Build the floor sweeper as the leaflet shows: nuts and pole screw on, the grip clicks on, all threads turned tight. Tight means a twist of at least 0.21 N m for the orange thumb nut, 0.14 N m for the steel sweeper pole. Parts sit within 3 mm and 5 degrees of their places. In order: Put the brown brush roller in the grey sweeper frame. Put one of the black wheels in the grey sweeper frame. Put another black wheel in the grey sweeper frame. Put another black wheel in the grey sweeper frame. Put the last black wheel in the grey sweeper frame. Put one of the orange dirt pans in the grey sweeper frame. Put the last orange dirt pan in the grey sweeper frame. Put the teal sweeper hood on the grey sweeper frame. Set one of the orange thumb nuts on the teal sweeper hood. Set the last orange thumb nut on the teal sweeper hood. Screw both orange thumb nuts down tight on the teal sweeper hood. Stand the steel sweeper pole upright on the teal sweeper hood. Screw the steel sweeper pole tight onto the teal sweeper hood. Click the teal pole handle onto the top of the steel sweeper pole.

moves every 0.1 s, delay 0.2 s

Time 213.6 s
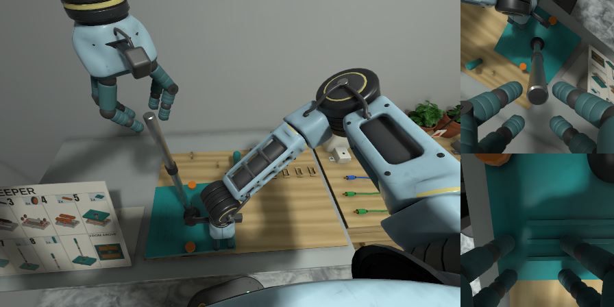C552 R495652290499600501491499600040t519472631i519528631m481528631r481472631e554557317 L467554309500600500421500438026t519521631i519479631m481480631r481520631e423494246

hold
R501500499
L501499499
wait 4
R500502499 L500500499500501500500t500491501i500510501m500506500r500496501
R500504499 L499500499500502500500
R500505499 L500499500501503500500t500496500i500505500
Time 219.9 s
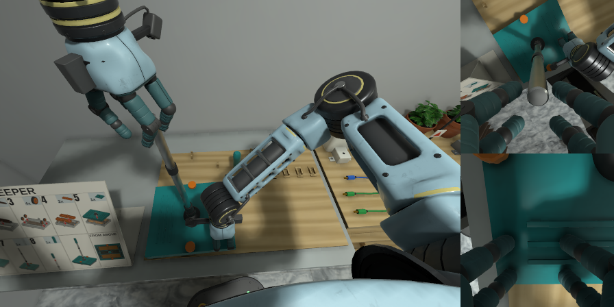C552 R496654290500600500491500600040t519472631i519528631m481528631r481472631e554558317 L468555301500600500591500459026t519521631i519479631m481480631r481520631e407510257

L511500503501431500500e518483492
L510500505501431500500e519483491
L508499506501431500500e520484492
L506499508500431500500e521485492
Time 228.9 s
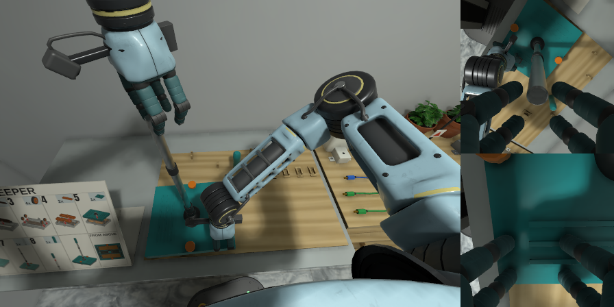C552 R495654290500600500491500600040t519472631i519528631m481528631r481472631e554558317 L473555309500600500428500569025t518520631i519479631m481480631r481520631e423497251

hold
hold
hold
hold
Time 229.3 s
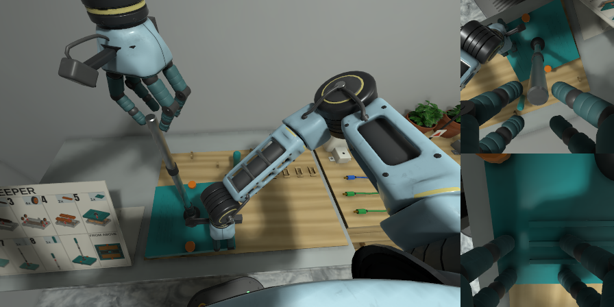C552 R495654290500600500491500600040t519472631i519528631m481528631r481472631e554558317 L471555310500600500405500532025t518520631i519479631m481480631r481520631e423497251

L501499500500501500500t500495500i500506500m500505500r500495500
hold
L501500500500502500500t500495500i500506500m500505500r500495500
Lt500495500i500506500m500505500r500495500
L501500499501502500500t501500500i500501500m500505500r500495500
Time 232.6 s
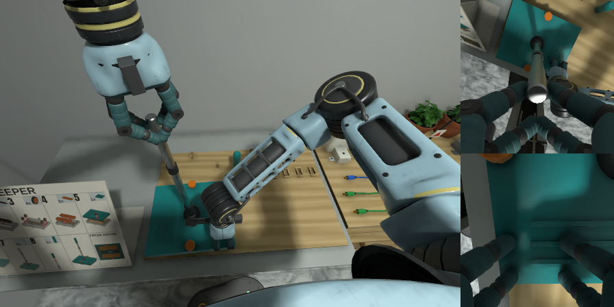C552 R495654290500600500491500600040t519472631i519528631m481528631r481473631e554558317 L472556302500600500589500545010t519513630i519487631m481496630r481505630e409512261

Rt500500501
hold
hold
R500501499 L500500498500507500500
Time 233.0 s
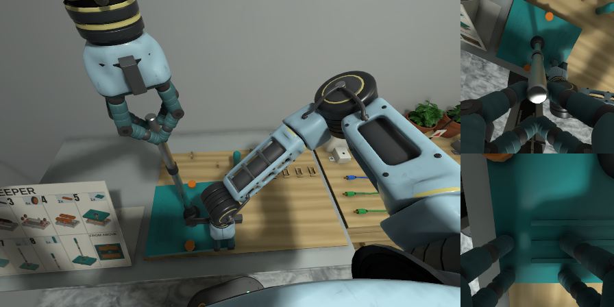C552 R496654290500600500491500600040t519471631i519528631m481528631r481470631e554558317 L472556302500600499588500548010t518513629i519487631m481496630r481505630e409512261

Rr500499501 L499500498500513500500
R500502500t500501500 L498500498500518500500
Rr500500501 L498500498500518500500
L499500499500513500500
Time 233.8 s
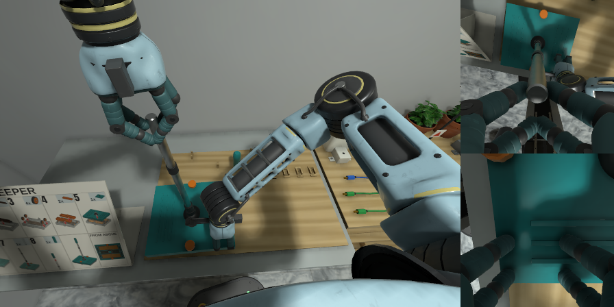C552 R496654290500600500491500600040t519472631i519528631m481528631r481470632e554558317 L471556302499600499596501527010t519513630i519487631m481496630r481505630e408514262

hold
hold
Rr500503500
Rt500499500 L501500500t499469481i501547458
hold
Rr500504500
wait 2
Ri500500501r500504500 L500500499501505499500
L499500499501508499500e498500498
Rr500505500
L500500500500504500500
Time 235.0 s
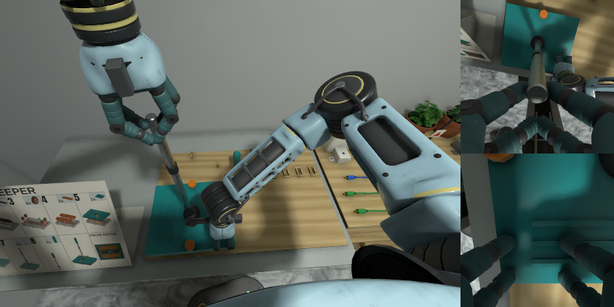C552 R495654290500600500491500600040t519472631i519528631m481528631r481471631e554558318 L471556302500600499597501526010t520513630i519487631m481496630r481505630e407514262

Rr500504499 Li501547457
hold
hold
Rt500501500r500499500 L501500500
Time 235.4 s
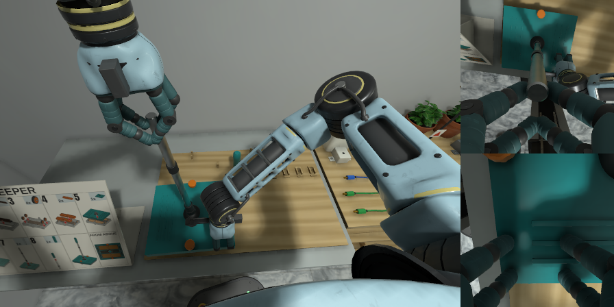C552 R495654291500600500491500600041t519471631i519528631m481528631r481473631e554558318 L471556302500600500598500520009t519513629i519487631m481496630r481505630e407514262

Rr500497501
L501500500500504500500
Ri500501500 L499500500500510500500
L498500500500515500500
Rr500497501 L498500500500519500500
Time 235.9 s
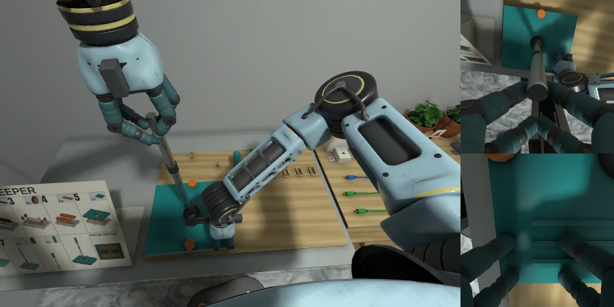C552 R495654291499600500491500600040t519472631i519528631m481528631r481474631e554558318 L471556302500600500598500519009t519513629i519487631m481496630r481505630e407514262

Rr500497501 L498500500500520500500
Rr500496501 L498500500500520500500i501546458
Rr500496500 L499500501500516500500t499471482i501545458
L500500501500510500500t500475483i500535468m500542459r500458458
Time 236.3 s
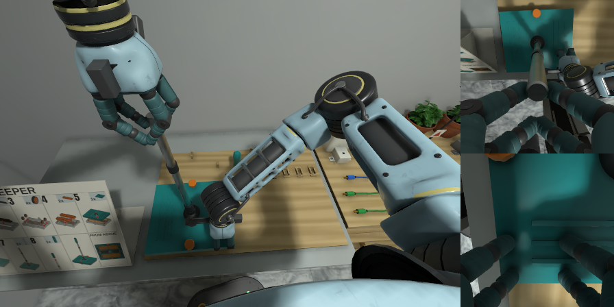C552 R495654291499600500491500600040t519472631i519528631m481528631r481474631e554558318 L470556302500600500600500500008t519512629i519488630m481496630r481505630e406516263

hold
Lt500503504i500496504m500500501r500500501
Li500496504
Rt500499500 Li500497504r500499501
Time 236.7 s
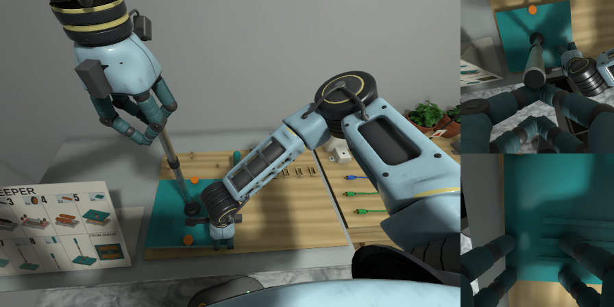C552 R495654290499600500491500600039t519472631i519528631m481528631r481472631e554558317 L469556302500600500599500485000t518506627i519497627m481496630r481505630e406517263

R501500499 Lt500498501i500501502
Lt500496500
Lt500495500i500503500
Rr500499501 Lt500488494i500520489m500521489r500478488
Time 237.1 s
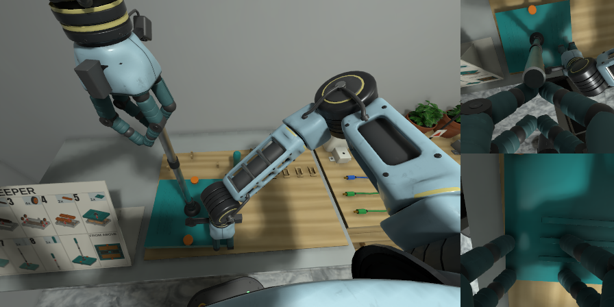C552 R495654290499600500491500600040t519472631i519528631m481528631r481471631e554558317 L469556302500600500599500485000t518508631i519493631m481493632r481507632e406517263

Lt500476484i500537472m500538472r500462471
Rr500500501 Lt500469475i500545456m500546456r500455455
R500500500 L501499499t500477482i500537466m500538466r500463466
L501498499t500498495i500513488m500513488r500487488
L501494499t501520501i500484499m500483499r500517499
L500490499t501524502i500475501m500475500r500525500
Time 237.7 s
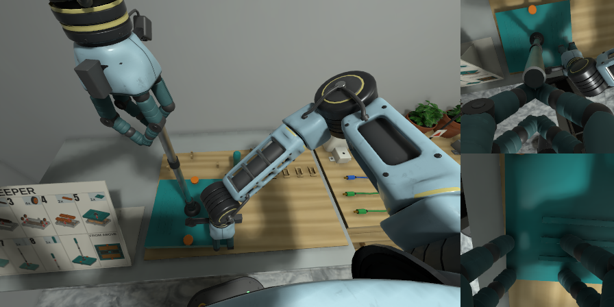C552 R495654290500600500491500600041t519472631i519529631m481528631r481471632e554558317 L469556302500600500599500485000t518504629i519495631m481495631r481505631e406517263

Rr500501500 L500485499t500521503m500476502
Ri500499500 L500481498i500484502m500485501r500515501
L500484498t500503501i500494501m500494501
L501490499m500499500r500501500
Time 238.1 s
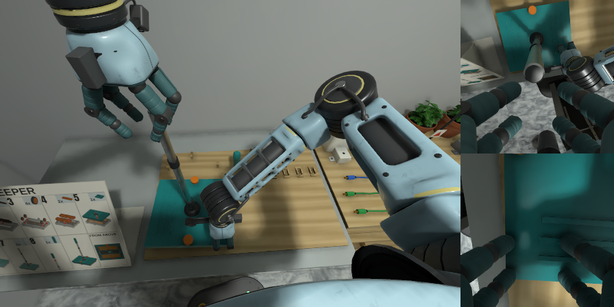C552 R495654290500600500491500600041t519472631i519529631m481528631r481471632e554558317 L469552302500600500599500485036t519527630i519475631m481475631r481526631e406516263

Rr500502499 Lt500499500
Lm500501500
Lt500499500i500501500r500499500
L500500498t500499500
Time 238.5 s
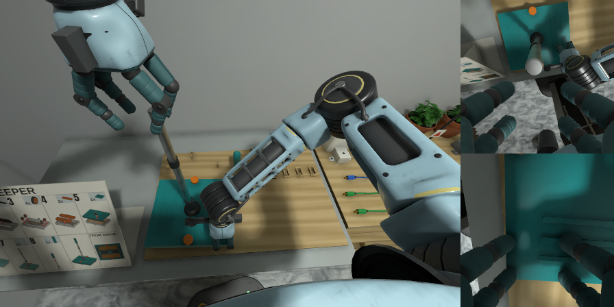C552 R495654290500600500491500600040t519472631i519528631m481528631r481472631e554558317 L469549302500600500599500485041t519528631i519472631m481472631r481528631e407515262

Ri500501500r500499500 L500500499
R500498501 L500500501t500499500m500501500r500499500
R500497505 L500500504
R500497511 L500500506
R500499515 L500500507
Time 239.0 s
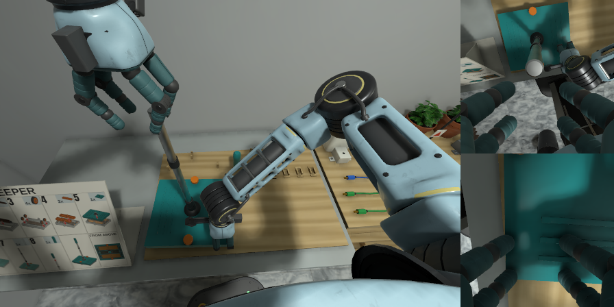C552 R495654291500600500491500600040t519472631i519528631m481528631r481472631e554558317 L469549302500600500599500485039t518527631i519472631m481473631r481528631e407515262

R500500514 L500499507
R500502510 L500499506
R500503505
R501504502 L500500502
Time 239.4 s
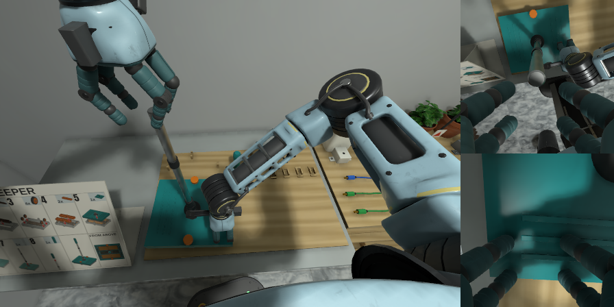C552 R495654295500600500491500600040t519472631i519528631m481528631r481472631e555557317 L469549305500600499599500485038t518527631i519472631m481473631r481527631e408515263

R501504500
hold
Rt500501500
Rm500500501r500500501
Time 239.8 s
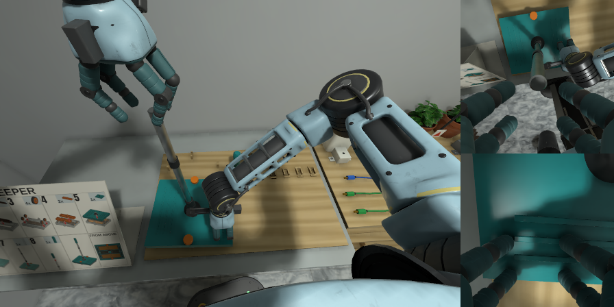C552 R495654297499600500491500600040t519471631i519528631m481528631r481472631e556557318 L469549306500600500599500485038t518527631i519472631m481473631r481527631e409515264

hold
hold
L501504499t500495500i500506499m500504500r500496500
R501504499 L502508499
L501511499t500495500i500505500m500504500r500496500
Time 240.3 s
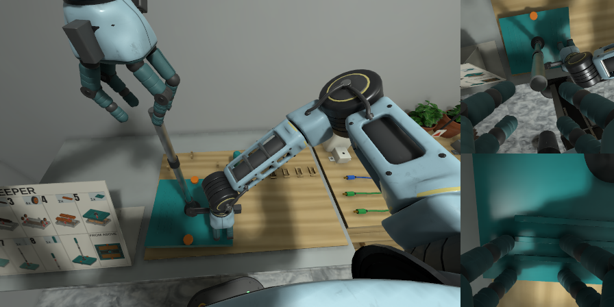C552 R495654297500600500491500600040t519472631i519528631m481528631r481472631e556557318 L469549306500600500599500485038t518527631i519472631m481473631r481527631e409515264

L501511500t500495500i500505500m500504500r500496500
L500510500t500495500i500504500m500504500r500496500
L500508500t500495500i500505500m500504500r500496500
Rt499500500 L500506499t500495500i500505500m500504500r500496500
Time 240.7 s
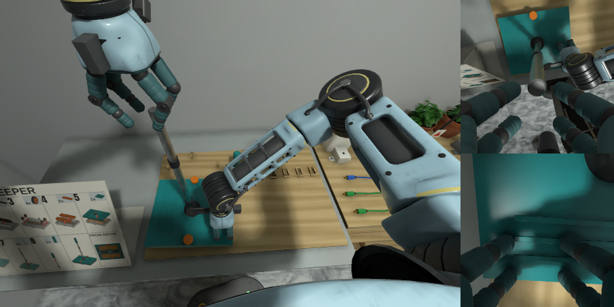C552 R495654297500600500491500600040t519472631i519528631m481528631r481472631e556557318 L469552306500600500599500485027t518521631i519478631m481477631r481523631e408517265

L501505499t500495500i500504500m500504500r500496500
Rm500501500 Lt500495500i500505500m500504500r500496500
Lt500501500i500505500m500504500r500496500
Li500499500m500504500r500496500
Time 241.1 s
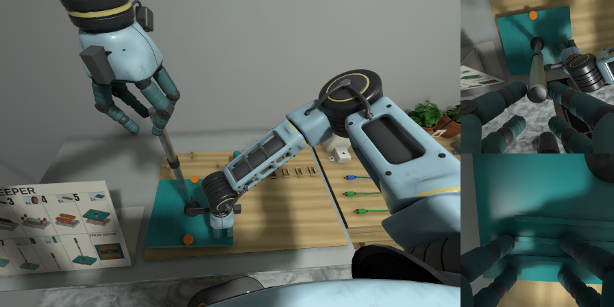C552 R495654297500600500491500600040t518472631i519528631m481528631r481472631e556557318 L469555306500600500599500485016t518516631i519483631m481482631r481518631e407518265

Rt500500501m500501501 Li500499500m500504501r500496501
Rt501500501 Lm500499501r500499501
Lt500486495i500522491m500518492r500482492
Lt500473486i500540475m500535476r500465476
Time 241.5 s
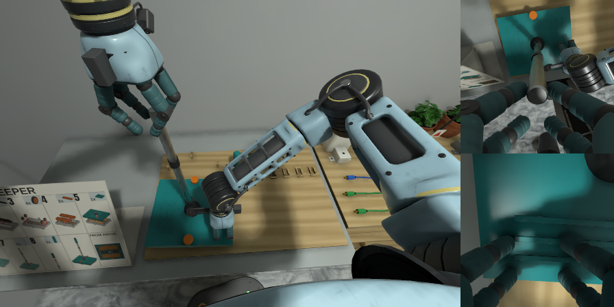C552 R495654297500600500491500600040t518472631i519528631m481528631r481472631e556557318 L469555306500600500599500485016t518516631i519484631m481486631r481515631e407518265

L500500500500501500500t500466477i500548459m500544461r500457461
Rt500499500 Li500547460m500536467r500464468
L500499499t500467478m500536467r500465468
L500499499501502499500t500468479
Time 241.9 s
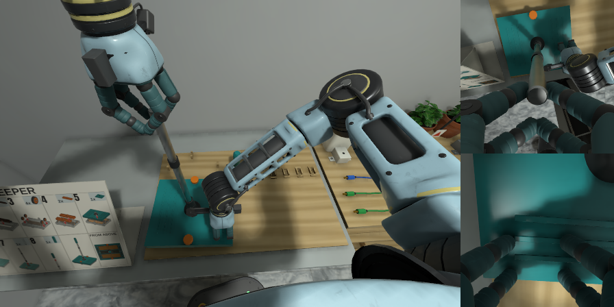C552 R495654297500600500491500600040t519472632i519528631m481528631r481472631e556557318 L469555306500600500599500485011t518513630i519486631m481495627r481504627e407518265

hold
L499499500500506500500
L498499500500513500500
Rr500499500 L498499500500519500500
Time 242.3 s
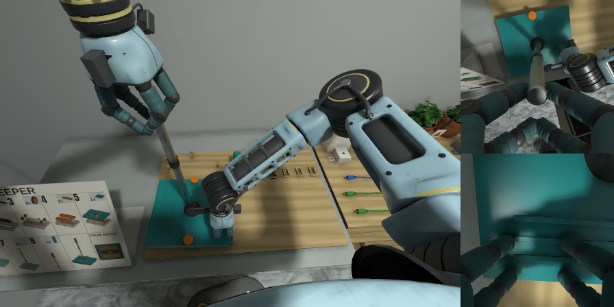C552 R495654297500600500491500600040t518472631i519528631m481528631r481472631e556557318 L469555306500600500599500483010t518513630i519486631m481495627r481504627e407518265

L497499501500522500500e498503500
Rt501499500 L497499501500521500500
L498499501500517500500
Rm500502500 L499499500500512499500
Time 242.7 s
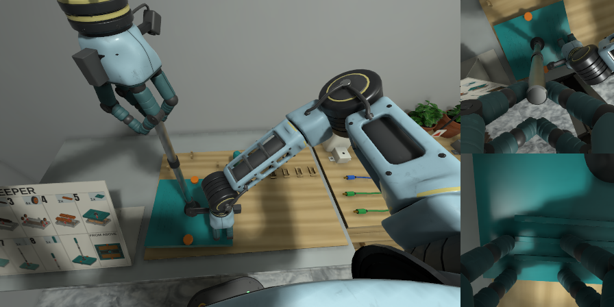C552 R495654297500600500491500600040t518472631i519528631m481528631r481472631e556557318 L468555306500600500594500466010t519513630i519486631m481495627r481504627e406519266

Rt500499500
hold
hold
hold
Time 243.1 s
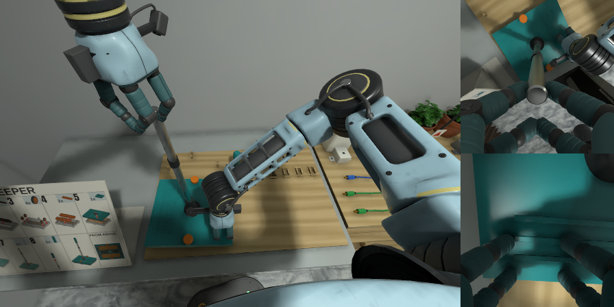C552 R495654297500600500491500600040t519472631i519528631m481528631r481472631e556557318 L467555307500600500587500451010t520513630i519486631m481495627r481504627e406520266

hold
hold
Ri500499500r500500501 L501498500
hold
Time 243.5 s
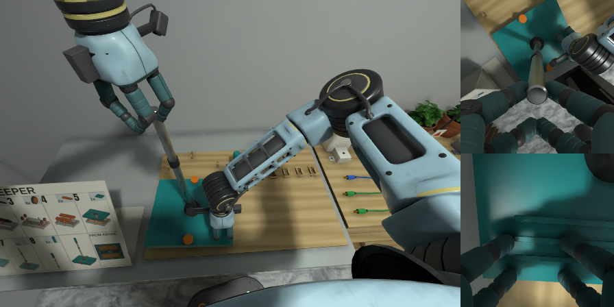C552 R495654297500600500491500600040t519472631i519528631m481528631r481472631e556557318 L467555306500600500587500451010t520513630i519486631m481495627r481504627e406520266

Li501547459
Rt499499500 L500498500501501500500
Rm500502501
hold
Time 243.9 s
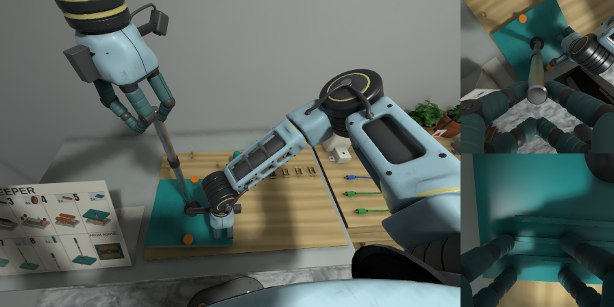C552 R495654297500600500491500600040t519472631i519528631m481528631r481472631e556557318 L467555307500600500587500451010t520513630i519486631m481495627r481504627e406520266

hold
Rt500501500m500502501
Rr500499501
Rt501501500 L501498499500500500500t499479489i501533479m500525483r500476483
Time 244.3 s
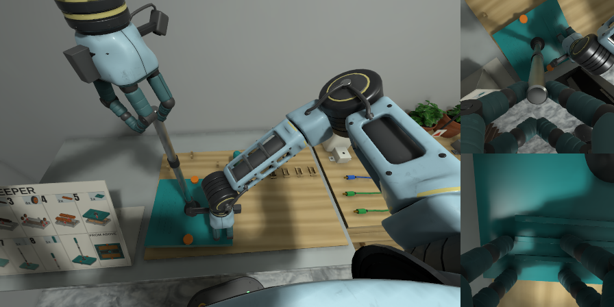C552 R495654297500600500491500600041t518471631i519528631m481528631r481472631e556557318 L467555307500600500587500451010t520513630i519486631m481495627r481504627e406520266

L501498499500497500500t500496499i500506498m500505498r500496498
L502498499500494499500t500502500i500498500m500498500r500502500
L502498499500493499500t500503500i500496500m500496500r500504500
L502499499500494500500t499508500i500492500m500490501r500510501
L501498499500496500500t499511500i500490499m500486502r500514502
